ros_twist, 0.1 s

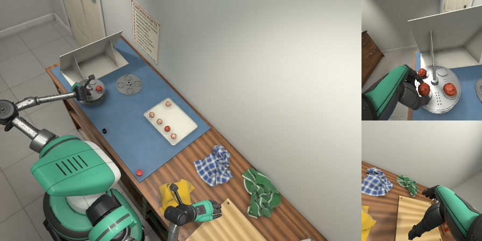R 378 -387 304, 21 -11 -97, 88 -41 24, 96, tips 15 -12 123, 21 106 124, 4 106 125, -13 107 122, -28 104 102. L 349 549 136, 41 11 -90, 26 -97 1, 20, tips 15 -22 124, 15 -69 126, 6 -44 66, -10 -42 59, -22 -41 54. Base. Camera 67 -382 1354, 42 31 -85, 74 -66 13

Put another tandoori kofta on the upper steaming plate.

right_twist: {linear: {x: 0.000, y: 0.000, z: 0.000}, angular: {x: 0.00, y: 0.00, z: 0.00}}
right_gripper: {position: 0.096}
right_thumb: {thumb_x: 0.000, thumb_y: 0.000, thumb_z: 0.000}
right_index: {index_x: 0.000, index_y: 0.000, index_z: 0.000}
right_middle: {middle_x: 0.000, middle_y: 0.000, middle_z: 0.000}
right_ring: {ring_x: 0.000, ring_y: 0.000, ring_z: 0.000}
right_little: {little_x: 0.000, little_y: 0.000, little_z: 0.000}
left_twist: {linear: {x: -0.003, y: -0.001, z: -0.061}, angular: {x: 0.00, y: 0.00, z: 0.00}}
left_gripper: {position: 0.005}
left_thumb: {thumb_x: 0.000, thumb_y: 0.000, thumb_z: 0.000}
left_index: {index_x: 0.000, index_y: 0.000, index_z: 0.000}
left_middle: {middle_x: 0.000, middle_y: -0.001, middle_z: 0.021}
left_ring: {ring_x: 0.000, ring_y: 0.000, ring_z: 0.000}
left_little: {little_x: 0.000, little_y: 0.000, little_z: 0.000}
cmd_vel: {linear: {x: 0.000, y: 0.000}, angular: {z: 0.00}}
